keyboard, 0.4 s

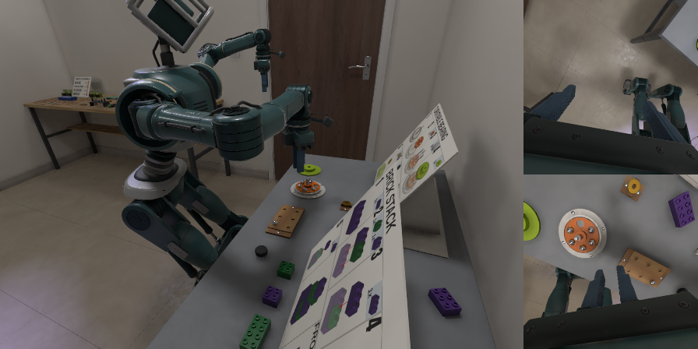R 91 361 744, 1 100 0, 27 0 -96, 21. L 4 215 1311, 0 100 0, -7 0 -100, 110. Base. Camera 490, -3 46 89, 100 6 0

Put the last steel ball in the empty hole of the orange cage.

R> a46 f4 s76 e5
